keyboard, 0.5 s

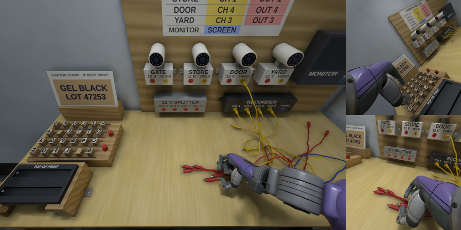R 154 477 220, -46 89 1, 1 0 100, 13, tips 17 27 106, 17 67 108, 7 43 74, -10 40 66. L -460 292 204, 14 93 35, -35 38 -86, 17, tips 15 -24 124, 16 -69 125, 6 -43 74, -10 -40 66. Base. Head 0 43. Camera 515, 0 68 74, 100 0 0

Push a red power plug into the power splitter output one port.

R> a22 f38 w1 L> x1
